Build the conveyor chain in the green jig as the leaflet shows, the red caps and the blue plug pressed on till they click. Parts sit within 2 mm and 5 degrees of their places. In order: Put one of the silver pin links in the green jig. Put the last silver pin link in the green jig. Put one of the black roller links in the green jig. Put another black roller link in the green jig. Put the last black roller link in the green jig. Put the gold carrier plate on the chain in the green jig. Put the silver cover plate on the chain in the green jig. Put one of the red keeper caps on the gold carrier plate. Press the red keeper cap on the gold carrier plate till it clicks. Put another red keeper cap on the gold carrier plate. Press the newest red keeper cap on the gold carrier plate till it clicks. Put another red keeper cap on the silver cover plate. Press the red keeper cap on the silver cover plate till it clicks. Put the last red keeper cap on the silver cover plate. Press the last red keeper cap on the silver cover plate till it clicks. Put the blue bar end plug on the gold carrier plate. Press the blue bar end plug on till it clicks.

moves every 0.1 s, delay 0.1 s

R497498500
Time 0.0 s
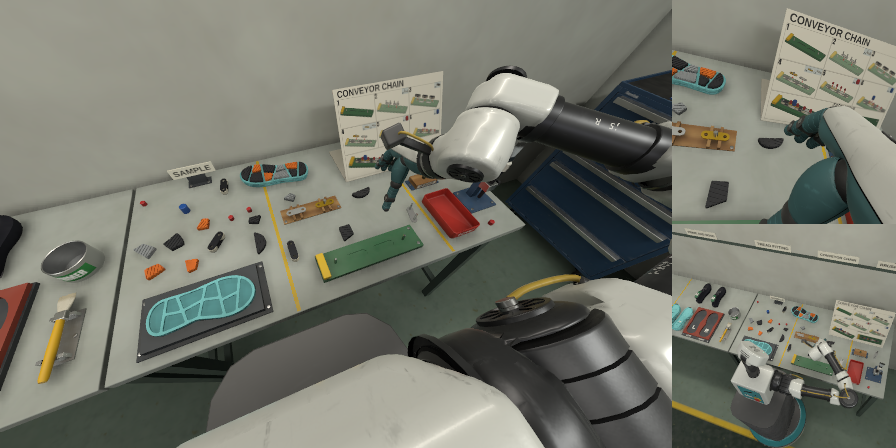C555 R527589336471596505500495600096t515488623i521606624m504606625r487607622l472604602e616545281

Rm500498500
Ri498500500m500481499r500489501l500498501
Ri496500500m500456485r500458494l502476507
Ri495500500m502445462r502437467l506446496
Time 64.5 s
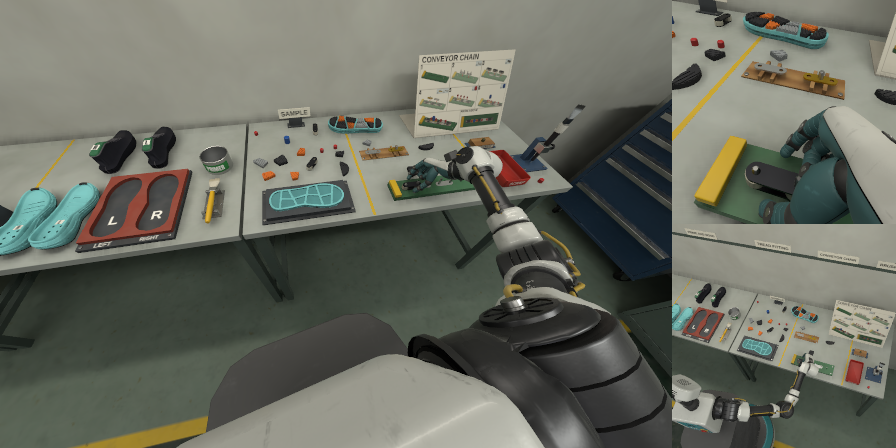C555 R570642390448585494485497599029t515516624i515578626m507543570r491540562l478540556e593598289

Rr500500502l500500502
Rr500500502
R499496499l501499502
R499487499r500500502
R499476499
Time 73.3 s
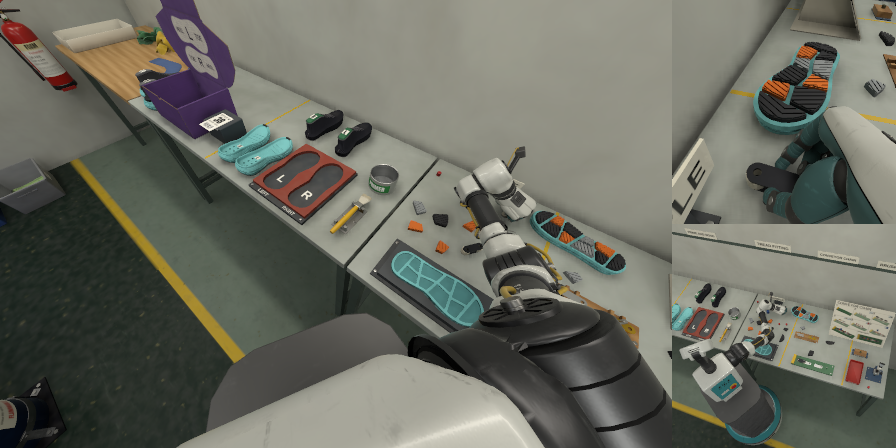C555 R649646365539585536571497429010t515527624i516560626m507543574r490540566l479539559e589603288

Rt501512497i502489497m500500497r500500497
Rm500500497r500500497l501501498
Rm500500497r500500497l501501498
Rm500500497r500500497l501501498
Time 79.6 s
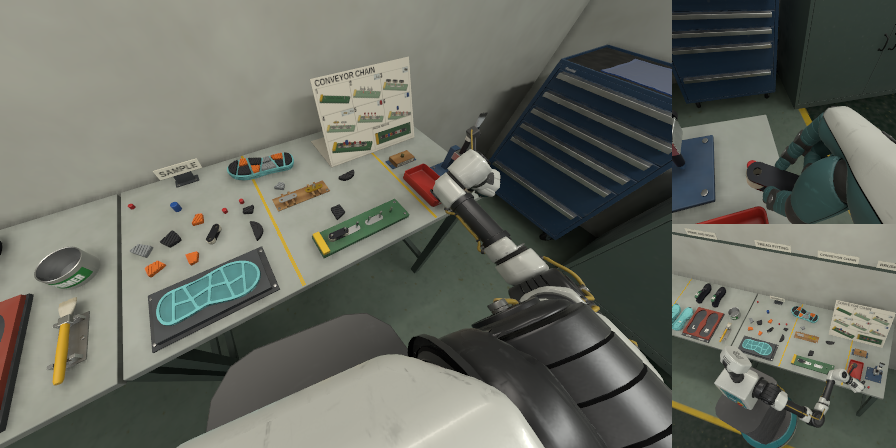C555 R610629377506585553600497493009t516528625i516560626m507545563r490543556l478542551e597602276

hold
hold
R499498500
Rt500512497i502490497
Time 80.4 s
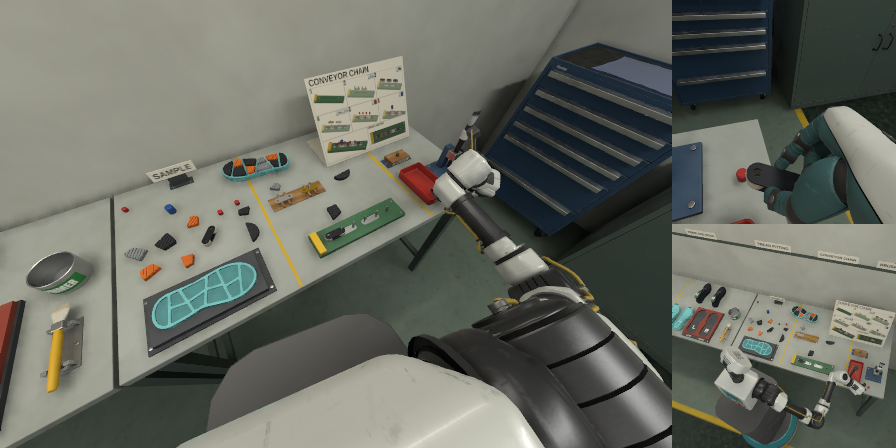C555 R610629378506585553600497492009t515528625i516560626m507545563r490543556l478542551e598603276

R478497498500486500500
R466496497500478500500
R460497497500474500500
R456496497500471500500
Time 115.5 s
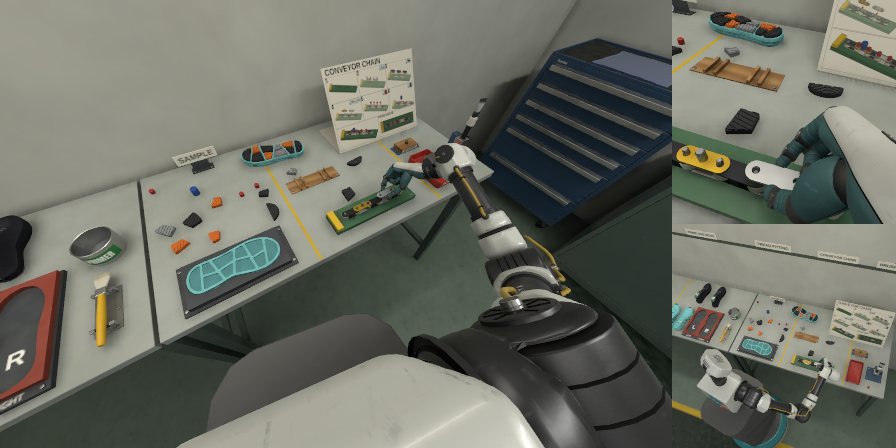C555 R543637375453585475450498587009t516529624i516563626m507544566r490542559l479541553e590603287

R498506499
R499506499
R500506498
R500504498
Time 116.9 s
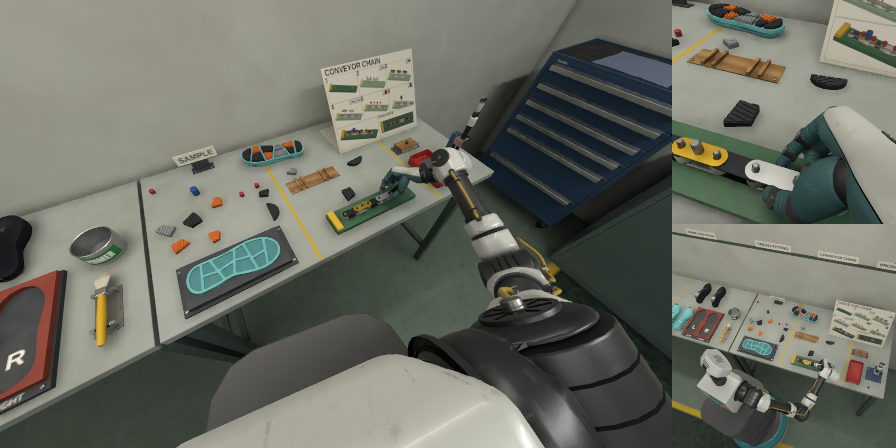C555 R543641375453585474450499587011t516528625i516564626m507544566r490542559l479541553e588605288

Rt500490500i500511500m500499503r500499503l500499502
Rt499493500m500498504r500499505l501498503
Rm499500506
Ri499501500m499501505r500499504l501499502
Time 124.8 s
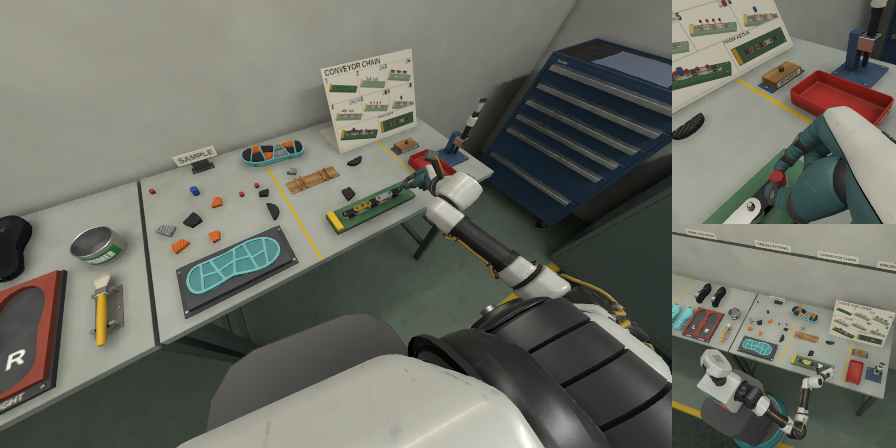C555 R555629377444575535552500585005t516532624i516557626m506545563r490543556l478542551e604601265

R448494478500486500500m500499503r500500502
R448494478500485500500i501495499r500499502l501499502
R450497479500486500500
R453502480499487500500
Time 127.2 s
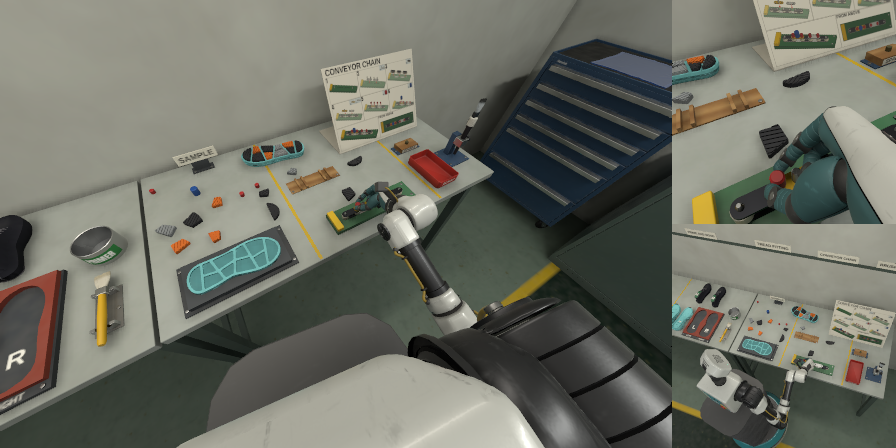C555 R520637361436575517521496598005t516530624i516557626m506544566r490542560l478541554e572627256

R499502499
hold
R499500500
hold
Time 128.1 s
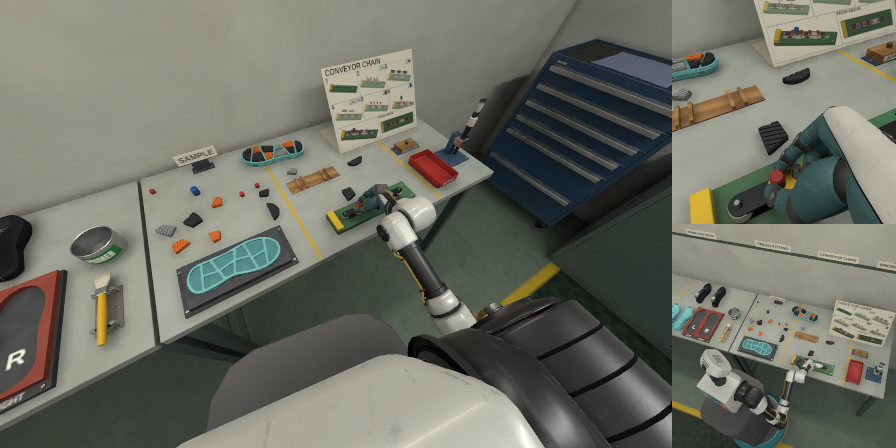C555 R520638361436575517521496598006t516530624i516557626m506544567r490542560l478541554e571627256

Rt500496500i500504500
Rt500493500i499510499m500500502r500499502l500500501
Rt500495500r500498503l501499503
Rt499501500i499506500m500500502r500498503l501498503
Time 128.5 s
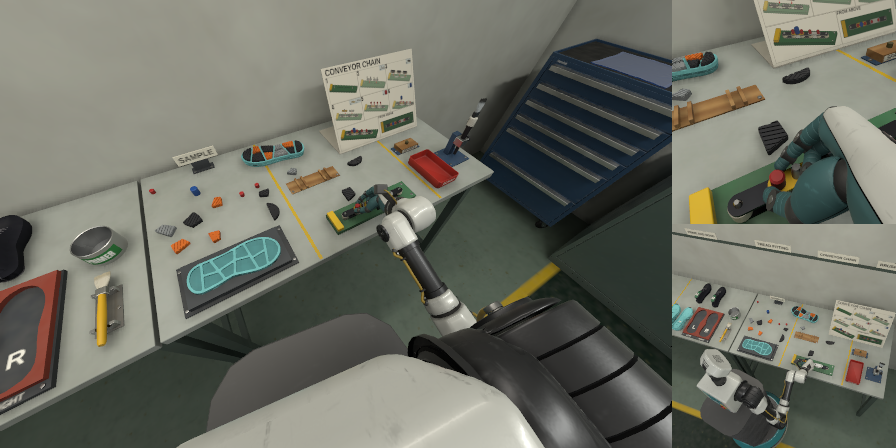C555 R520639361436575517521496598012t516526624i516562626m506544567r490541560l478541554e571627256

R499498499i499501500m500500502r500499503l501499503
Rm500500502l500500502
Ri500499500m500500502r500500502l500500502
R499494500m500500502
R499488500m500500502r500501501
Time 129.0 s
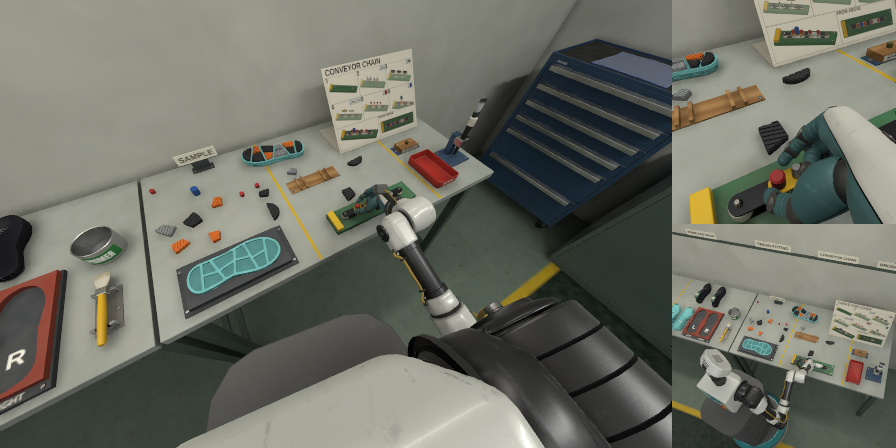C555 R520638361436575517521496598014t515527624i515567626m507544570r490540564l478539559e571627256

R499484496m500500502r500501501
R498487489m500500502
R497493485
R496500486m500500502
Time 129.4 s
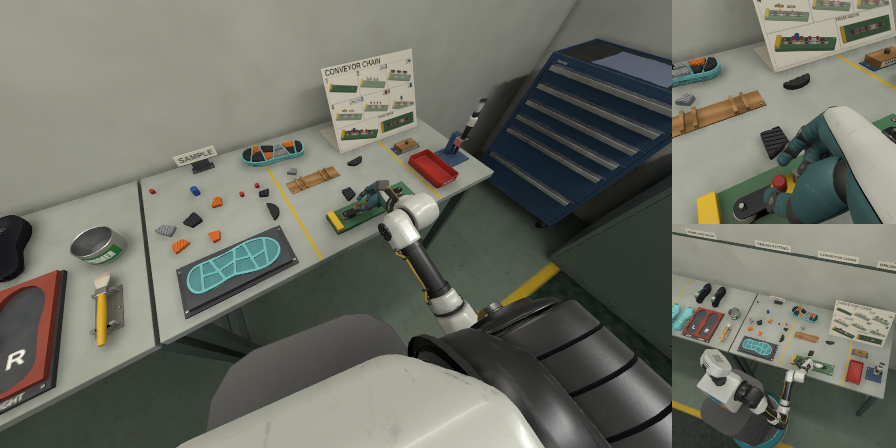C555 R520634360436575517521496598013t515527624i515567626m507544573r490540566l479539559e573626256

R497505491
R498507496499500500500
R500509499497500500500
R500513499496500499500
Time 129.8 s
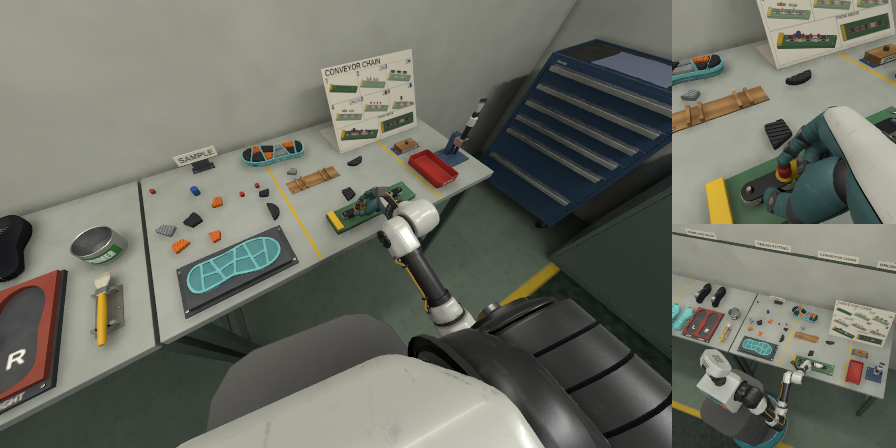C555 R519635356436575517521495598013t515527624i515567626m507544574r490540566l479539559e572627252

R500517498495500499500
R500520498494500498500
R501520498
hold
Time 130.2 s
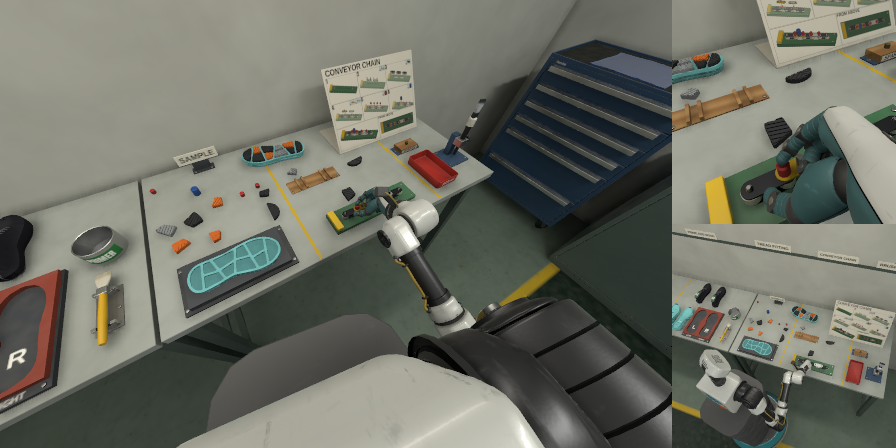C555 R519636357436575517521496598014t515527624i517567626m507544574r490540566l479539559e572627254

R500520498i497499500
Ri496499500
hold
Ri495499500
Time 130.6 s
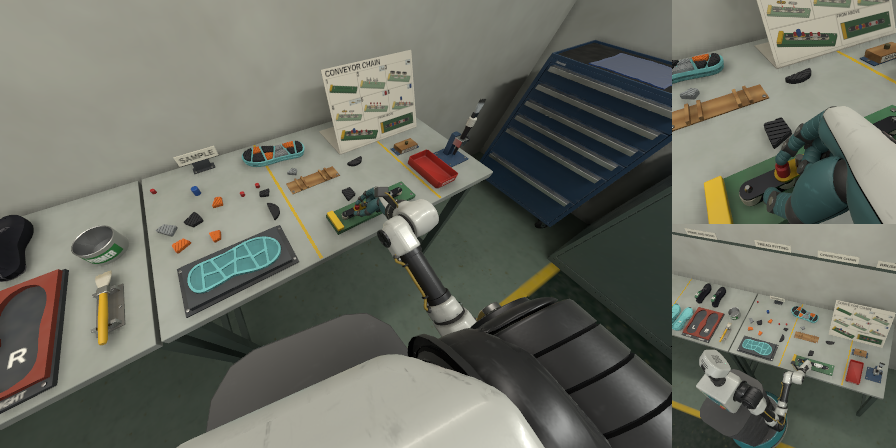C555 R519636357436575517521496598013t515527624i518566625m507544574r490540566l479539559e572627254

hold
hold
Ri495500500
R500515498495500499500
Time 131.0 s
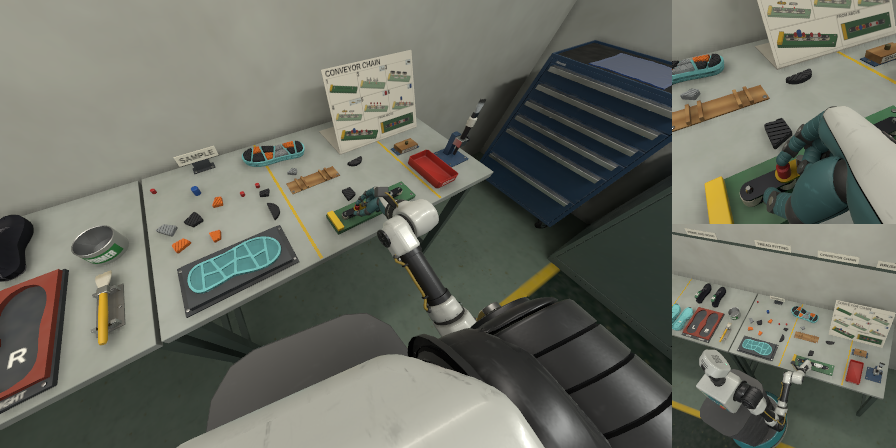C555 R519636358436575517521495598013t515527624i517566625m507544574r490540566l479539559e572627254

R500504498497500499500i494500501
R500498498499500500500
R500498497
R500501497
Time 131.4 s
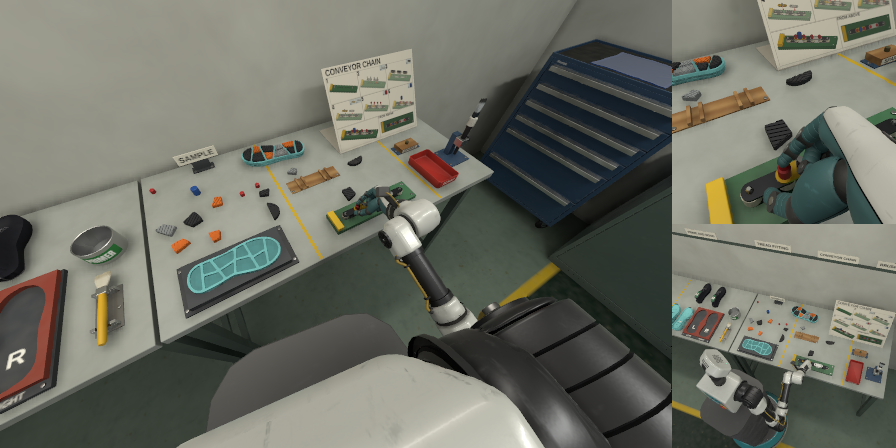C555 R519634356435574517521495598013t515527624i515566626m507544574r490540566l479539559e573627252

R500505497498500499500i496500499
R500509498497500499500
R500514499496501499500
R500518499494501499500i496499499
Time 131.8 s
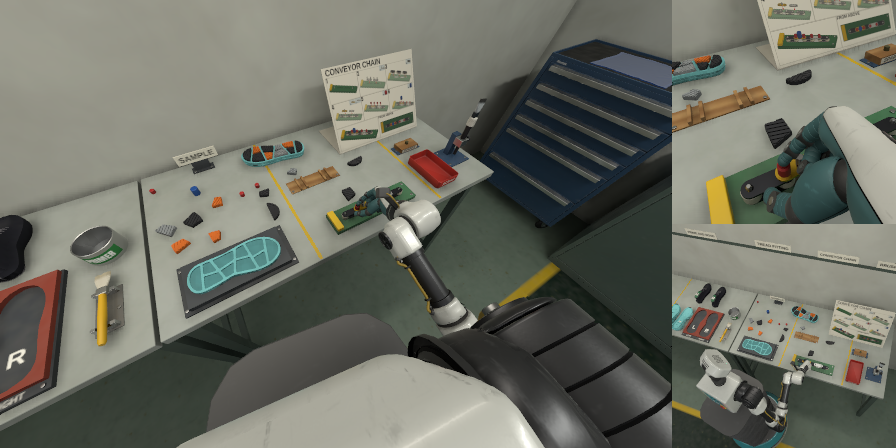C555 R519635356435574517521495598013t515527624i515567626m507544575r490540566l479539559e573627253

R501521498
R501522498493500498500
R501522498i496499499
hold
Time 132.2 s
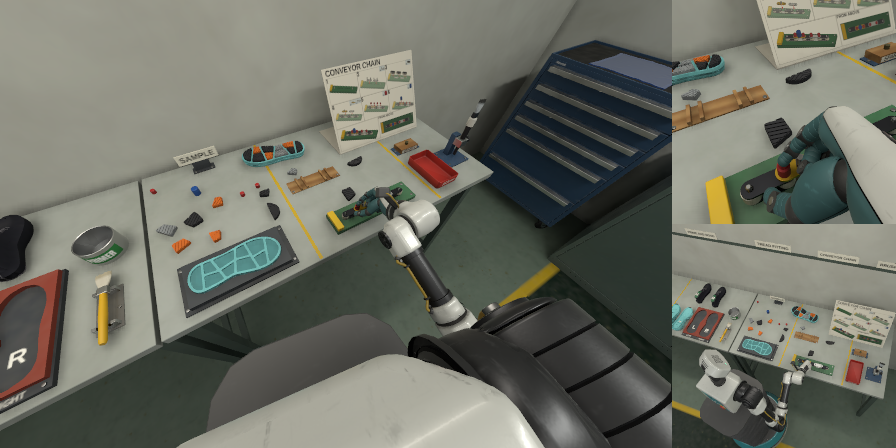C555 R519635357435574517521496598013t515527624i515566625m507544575r490540566l479539559e573627253

Ri496500500
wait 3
R501511497496501499500t500494500i495507501
R500501497498500499500t500492500i495511501
R500493498499500499500i495512500
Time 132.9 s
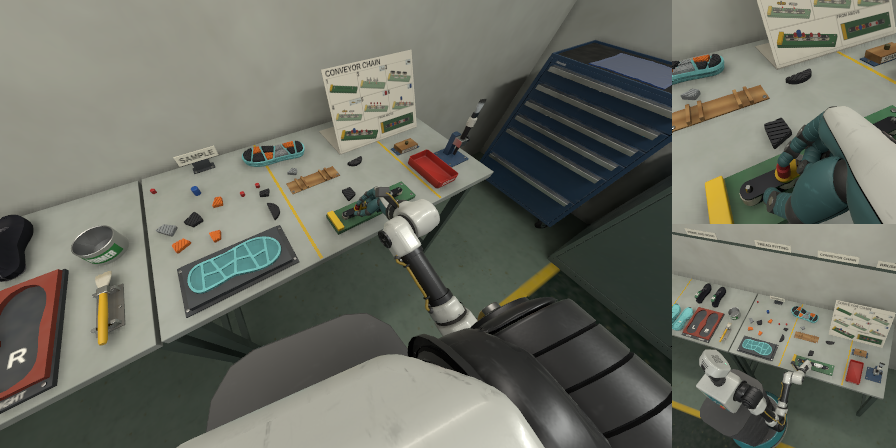C555 R519635357435574517521495598014t515526624i515566625m507544575r490540566l479539559e573627253

R500486499500500500500i495511500
R498485500t500499500i498504500
Ri501498500
Ri502496500
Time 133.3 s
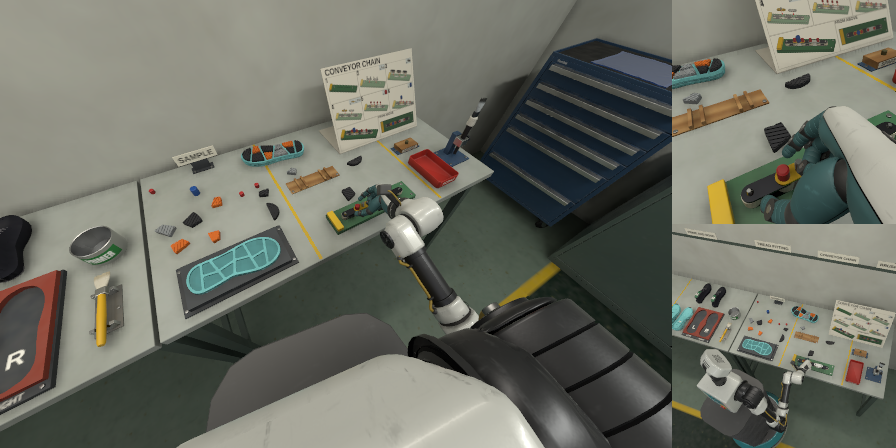C555 R519631355436574517521495598027t515519624i513579626m507544575r490540566l479539559e574626253

Ri502496500
hold
hold
hold
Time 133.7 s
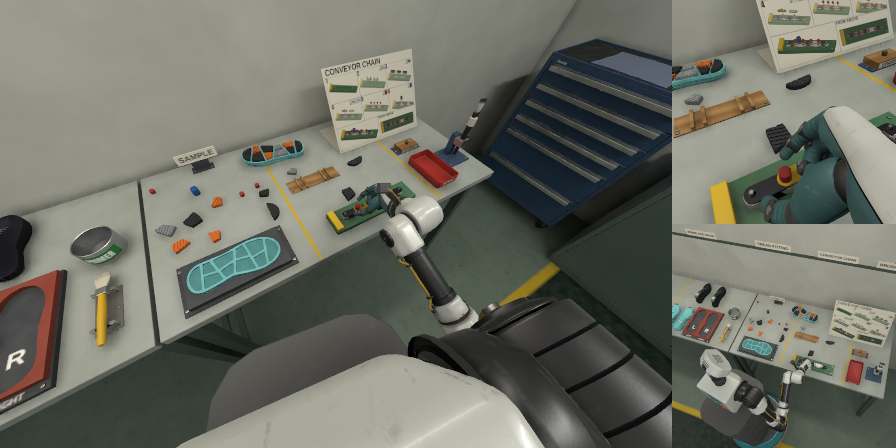C555 R519631355436574517521495598025t515519624i515574626m507544574r490540566l479539559e574626253

R500500500
hold
hold
hold
B500502504
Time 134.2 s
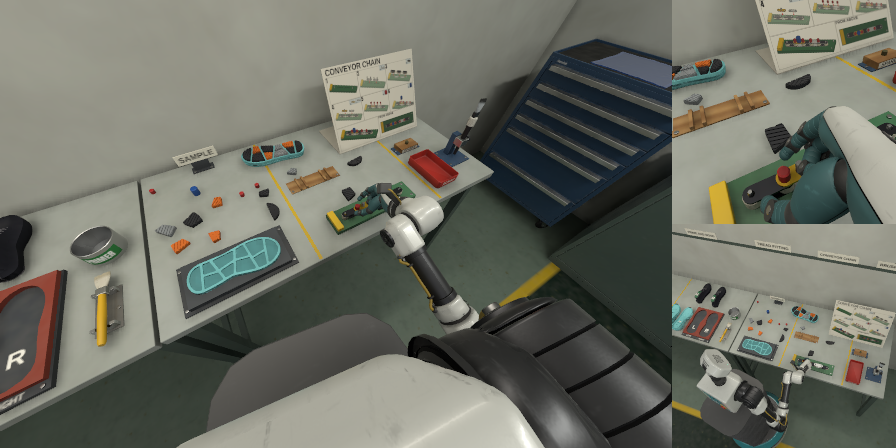C555 R519631356436575517521495598025t515519624i515574626m507544574r490540566l479539559e575626253

B502509515
B503520531
B505530547
B505538558
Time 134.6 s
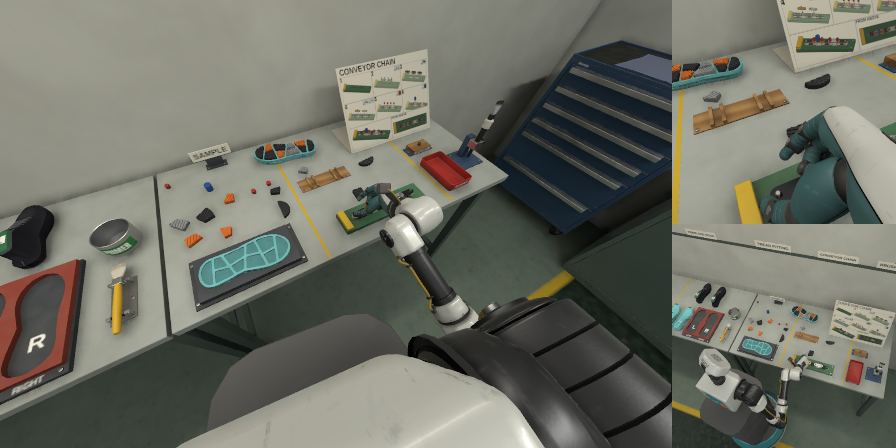C555 R518631355435574517521495598025t515519624i515574626m507544574r490540566l479539559e574626252

R496499500 B506544567
B506546571
B506545572
B505542567
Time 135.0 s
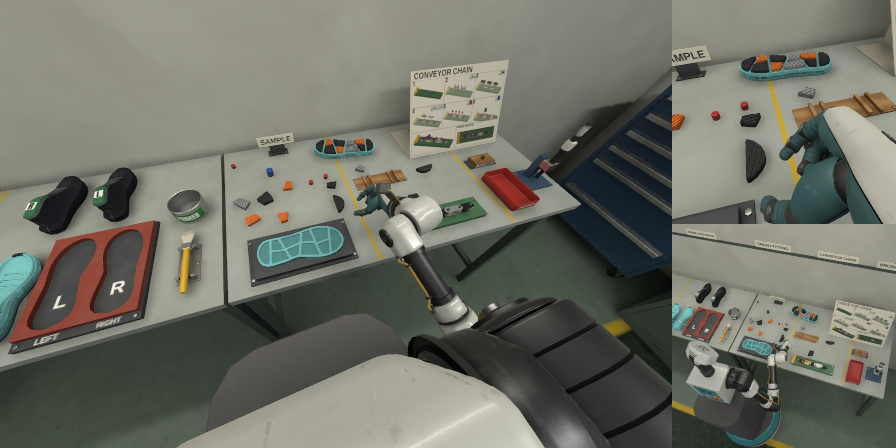C555 R519631355436575517521495598025t515519624i515574626m507544574r490540566l479539559e577626251

B505537559
B504530546
B503520531
B501509515
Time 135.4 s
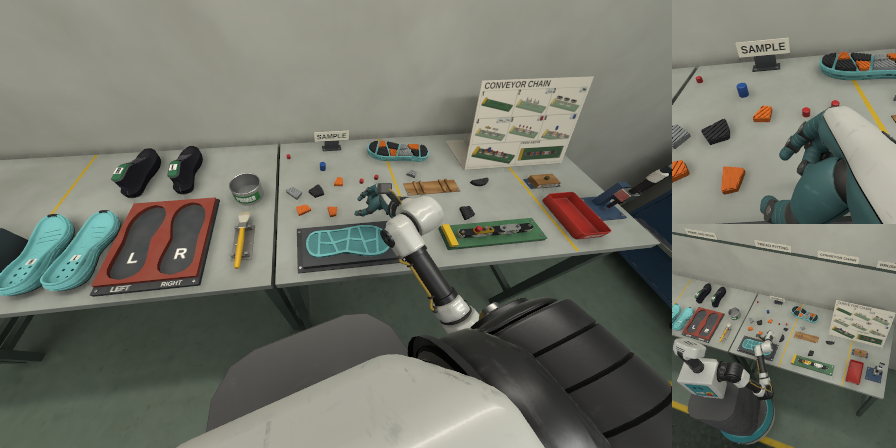C555 R520631356436575517521495598025t515519624i515574626m507544574r490540566l479539559e578626252

B502505510
B507509519
B513518535
B518527550
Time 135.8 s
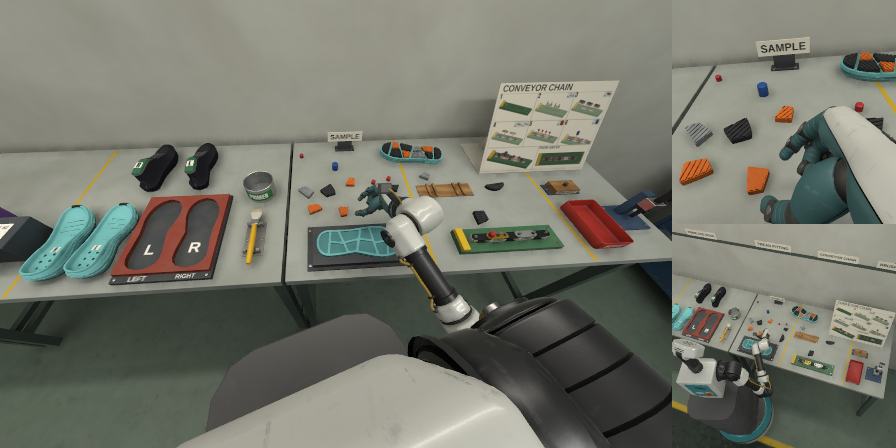C555 R519631356435574517521495598025t515519624i515574626m507544574r490540566l479539559e574626253

B522534561
B524539569
B525540572
B524539571
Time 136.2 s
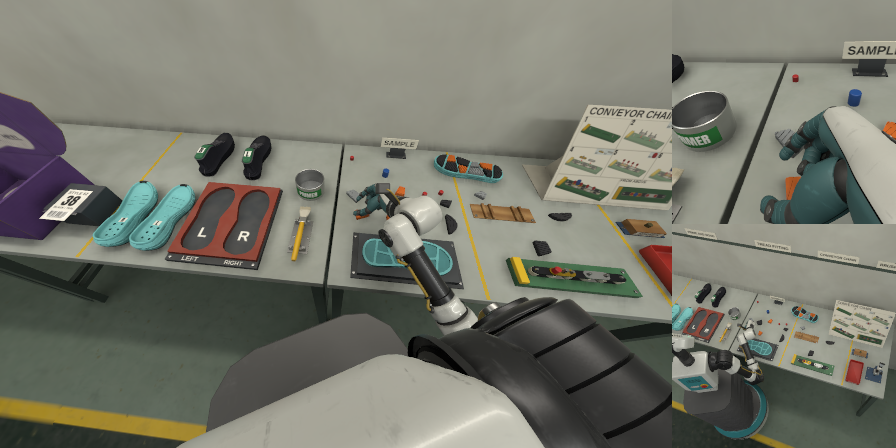C555 R519631355436575517521495598025t515519624i515574626m507544574r490540566l479539559e577627250

B521534564
B518530556
B514522542
B510514527
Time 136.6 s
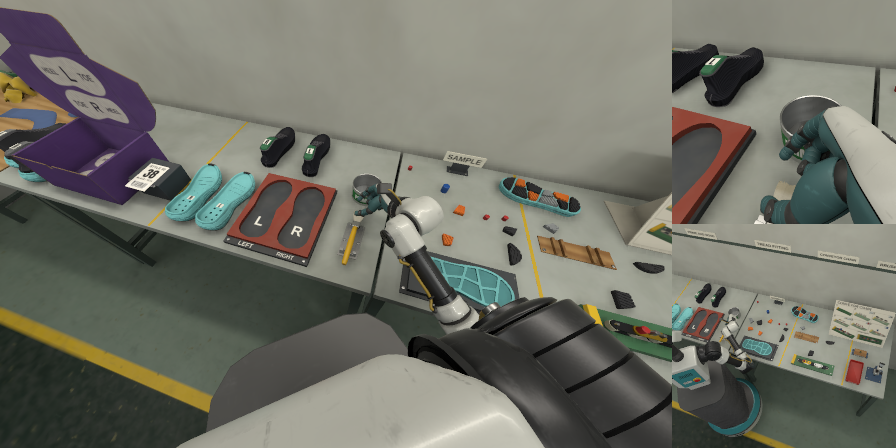C555 R520632355436575517521496598025t515519624i515574626m507544574r490540566l479539559e578626251

hold
hold
hold
hold
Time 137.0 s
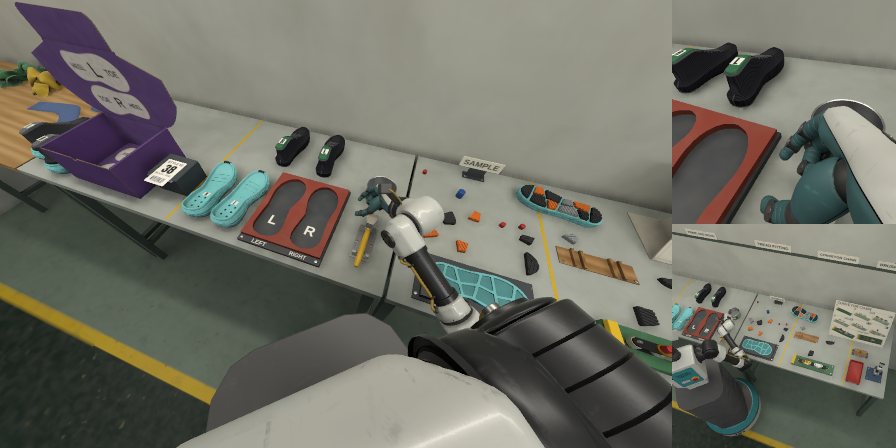C555 R520631355436575517521495598025t515519624i515574626m507544574r490540566l479539559e576626253

hold
hold
hold
hold
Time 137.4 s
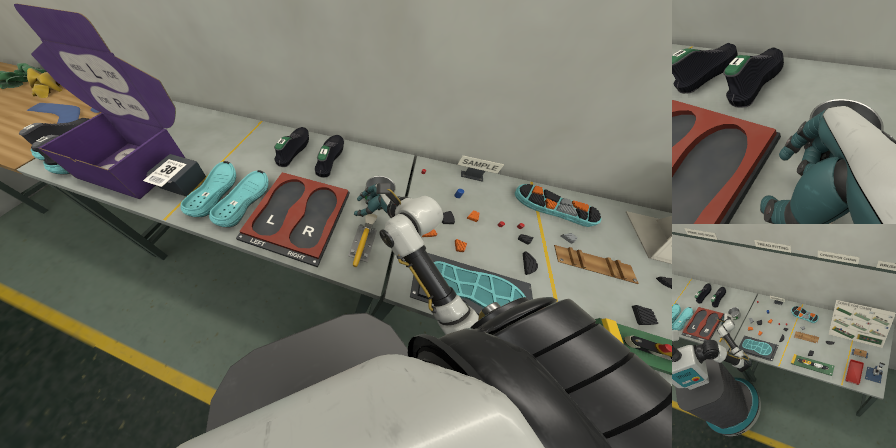C555 R519631356436575517521495598025t515519624i515574626m507544574r490540566l479539559e575626253

hold
hold
hold
R509499508500503499500
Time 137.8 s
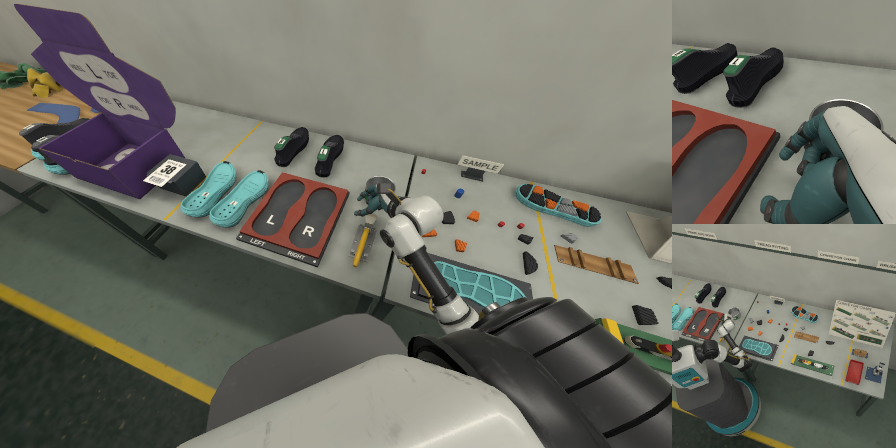C555 R519631356436575517521495598025t515519624i515574626m507544574r490540566l479539559e575626253

R521499518499506499500
R534499528499509499500
R540500533498511499500
R543500536499513498500
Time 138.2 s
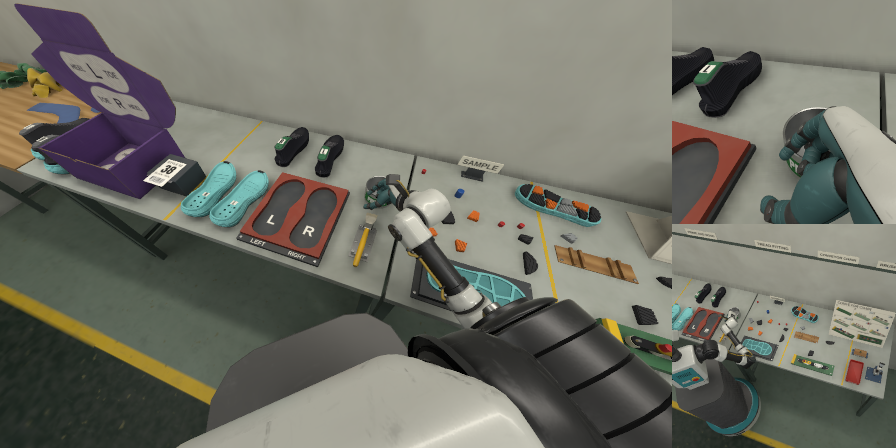C555 R529632364438575522529496596025t515519624i515574626m507544574r490540566l479539559e582621258

R543499537499513498500
R543499535498513498500
R543499535498513498500
R543500535499513498500
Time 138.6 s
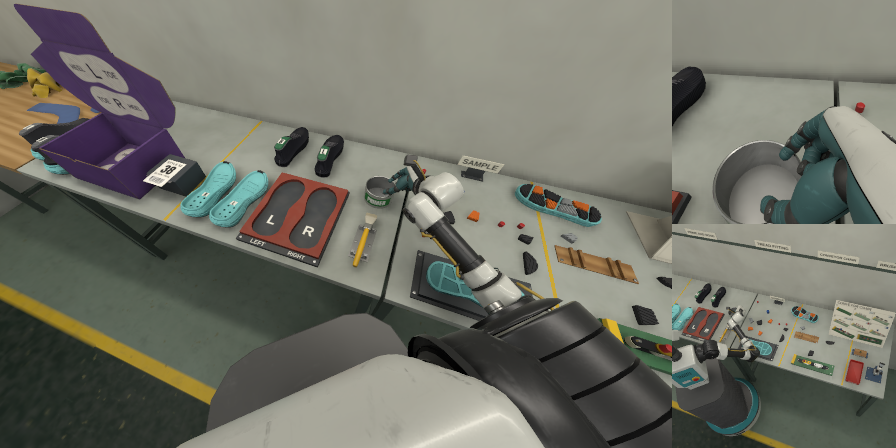C555 R549632381445578531547498588025t515519624i515574626m507544574r490540566l479539559e591612269

R544500536499513498500
R544499536498513498500
R543499536498513498500
R543499536498513498500
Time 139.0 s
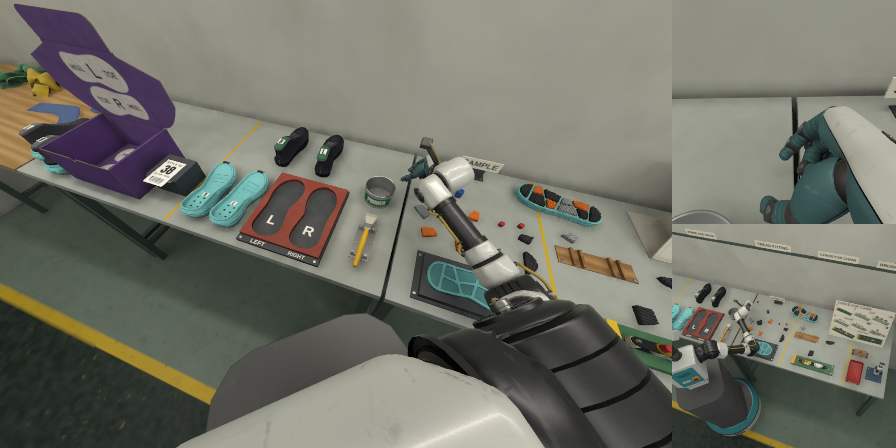C555 R565633394452579537560499580025t515519624i515574626m507544574r490540566l479539559e590610276

R543500536498513498500
R541503534498512498500
R536507531499511498500
R524515521499508498500
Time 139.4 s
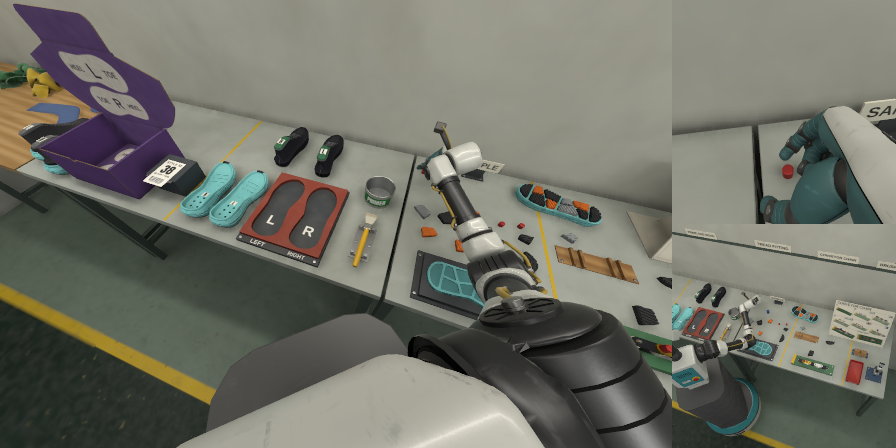C555 R585635410461582543574500567025t515519624i515574626m507544574r490540566l479539559e581607292

R511521509
R502516501
hold
hold
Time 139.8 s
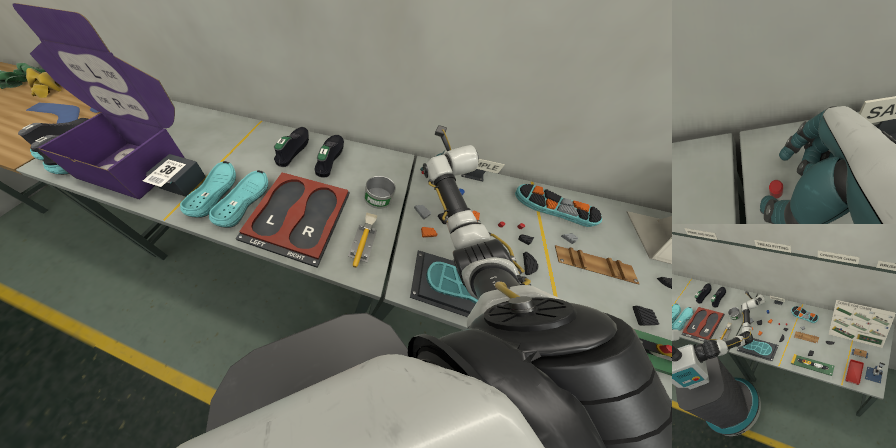C555 R588641413463582543576500565025t515519624i515574626m507544574r490540566l479539559e577607294

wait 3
R499498498
R499497498
hold
hold
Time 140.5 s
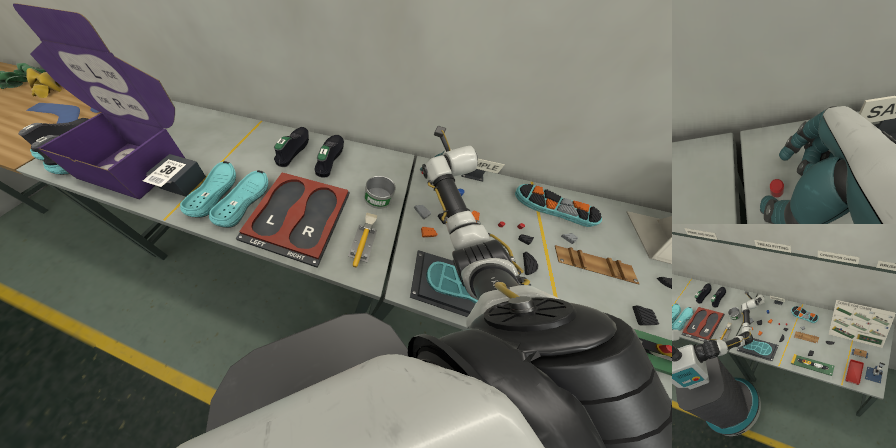C555 R588641413463582543576500565025t515519624i515574626m507544574r490540566l479539559e577607294

hold
R499503499t500505500i500494500
R499509499
R499513499i500494500
R499512498t500504500i500494500
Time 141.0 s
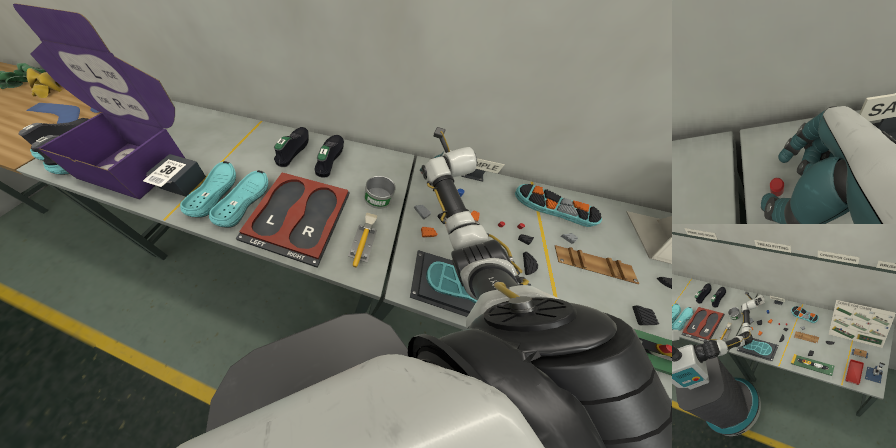C555 R588643413463582543576500565020t515522624i515570626m507544574r490540566l479539559e576608295

R500508498t500504500i500494500
R500504498t500504500i500493500
Rt500504500i501493500
Rt500505500i501493500
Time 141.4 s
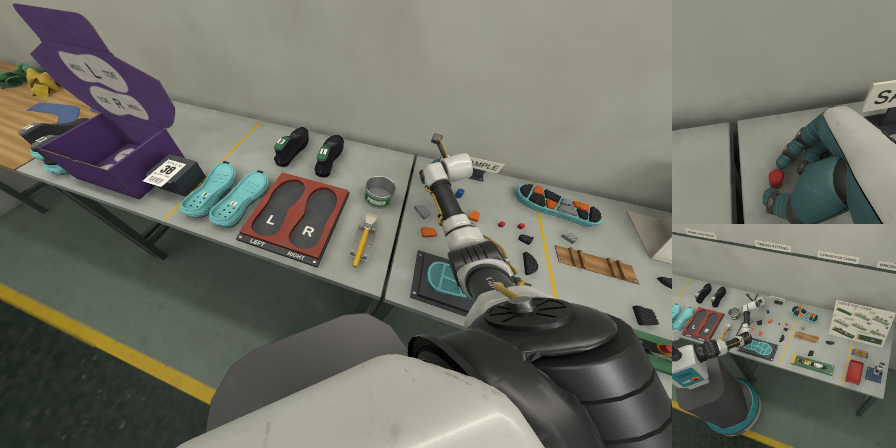C555 R588647413463582543576500565012t515527624i515563626m507544574r490540566l479539559e574608295

Rt500505500i501493500
Rt500505500i501493500
Rt500503499i500495498m500500499
Rt500508497i501491496m500500497r500500498l500500498
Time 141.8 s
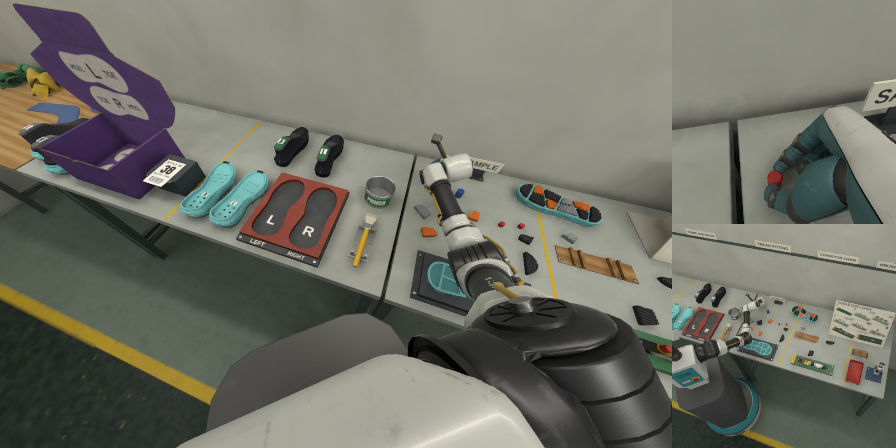C555 R588647413463582543576500565006t515530625i516557627m507544574r490540566l479539559e574608295

Rt501512496i502488495r500500497l501500497
R499492499m500500497
R499481499t501513497i502488496m500500497r500500497l501501497
R502469496501503500500m500500497r500500497
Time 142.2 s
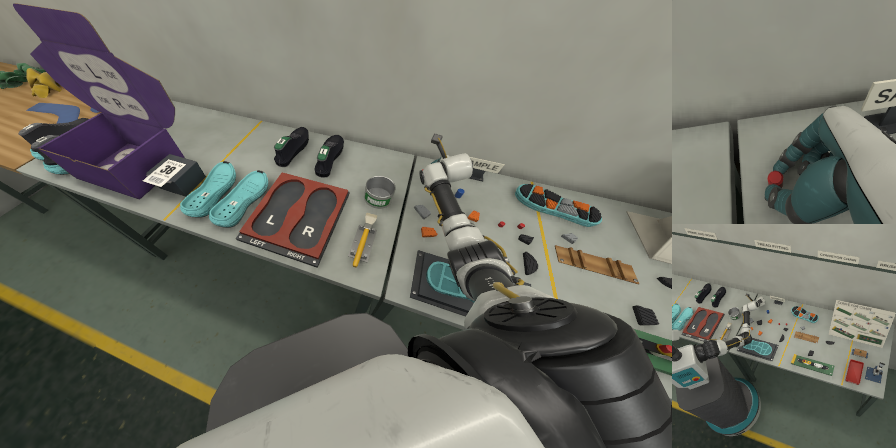C555 R588646413463582543576500565005t515530624i516556626m507544571r490540563l479539557e575608294

R507462491501508500500m500500497l500500498
R513465485500514500500m500500497r500500497l500500498
R519475479500519500500
R519485478500520500500m500500497r500501497l500501498
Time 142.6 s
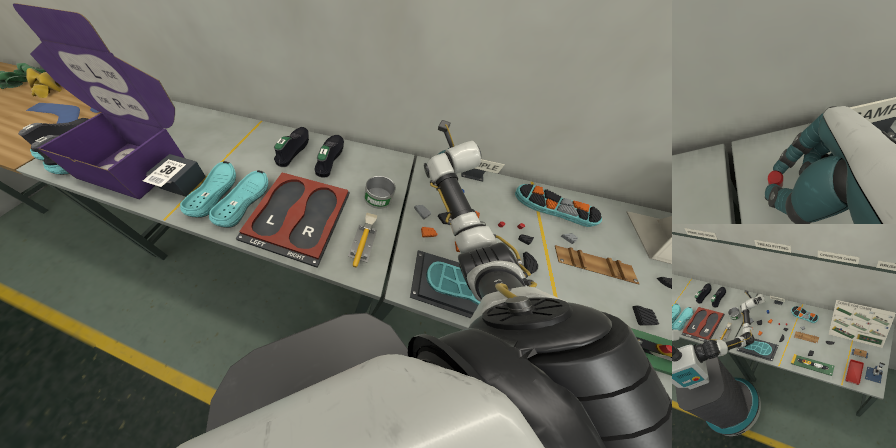C555 R592633409469582548584499554005t515531624i516556626m507544567r490540560l479540554e582607291

R516490482500518500500
R510493488500512500500m500500497l500501498
Rm500501498r500501499l500501499
R501498498
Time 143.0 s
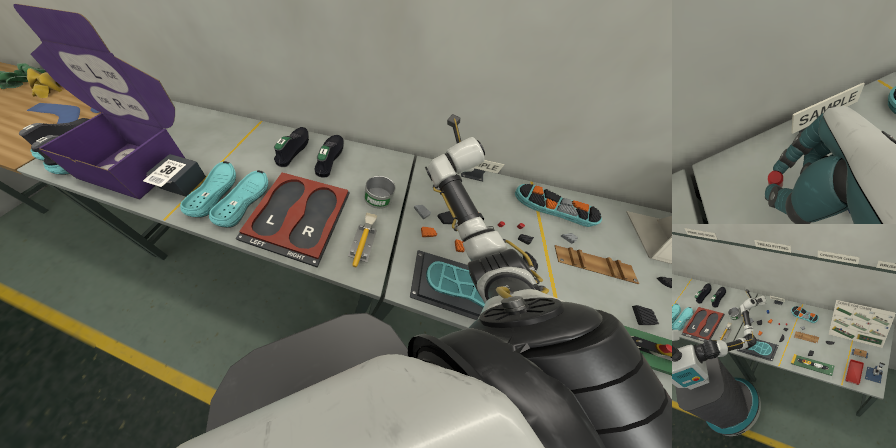C555 R598630403480582554594500535005t515531624i516556626m507544564r490541557l478541552e584607288

hold
Rt502512497m500500499r499501499
hold
B500500494
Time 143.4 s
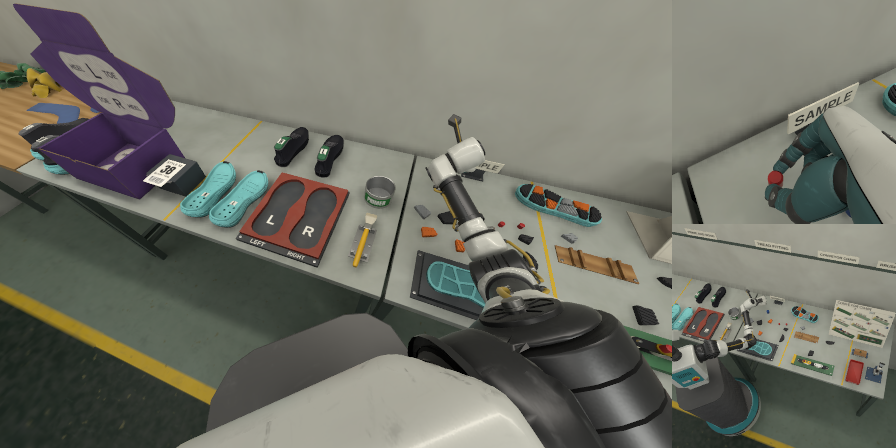C555 R598630403481582554594500535005t515531624i516556626m507545563r490542557l478541551e584607288

B500500483
B500500469
B500501457
B500501446
